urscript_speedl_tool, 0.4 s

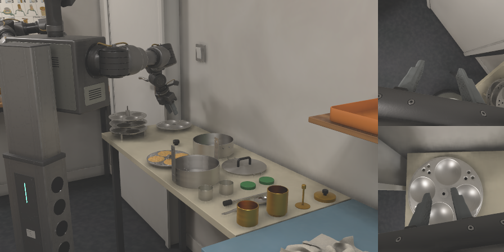R -93 567 2244, 34 89 31, 68 0 -74, 36. L -622 377 2328, 15 91 39, 94 0 -35, 60. Base. Camera 1455, 0 28 96, 100 1 0

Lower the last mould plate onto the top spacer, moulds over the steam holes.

speedl(in_tool([-0.025, 0.001, 0.086, 0.01, 0.00, -0.02]), a=5) # right
rq_move(172) # right
speedl(in_tool([0.000, 0.000, 0.000, 0.00, 0.00, 0.00]), a=5) # left
rq_move(116) # left
set_base([0.000, 0.000, 0.000])
